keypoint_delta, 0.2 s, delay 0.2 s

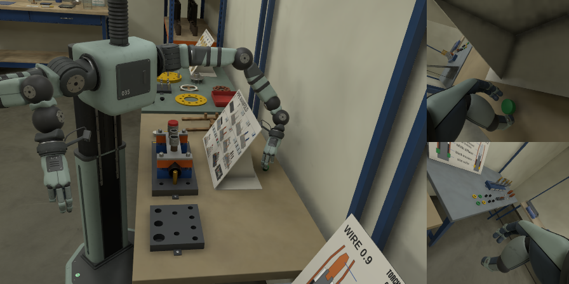R -312 558 703, 0 100 0, 40 0 -92, 40, tips 13 13 105, 20 66 106, 6 65 105, -9 34 55. L 290 772 1318, 3 100 8, 37 -8 93, 41, tips 12 -13 104, 20 -66 105, 5 -66 105, -8 -34 56. Base. Camera 808, 4 46 89, 100 -8 0

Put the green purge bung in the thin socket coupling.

R500500500t500500500i500500500m500500500r500500499 L499515500497500490505498511t500495500i500507500m500505500r500500500 B500500500
